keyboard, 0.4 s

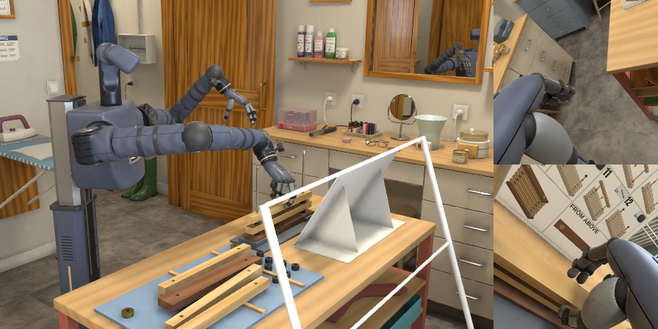R 116 586 1682, -9 99 -11, 77 0 -64, 36, tips 14 21 124, 23 72 126, 6 72 126, -10 40 61, -22 40 56. L -32 409 2193, 0 100 0, -99 0 14, 96, tips 15 12 123, 21 -106 124, 4 -106 125, -13 -107 122, -28 -104 102. Base. Camera 687, 0 26 97, 100 0 0

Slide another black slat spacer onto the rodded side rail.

R> r22 ring 0 0 2 little 0 0 1
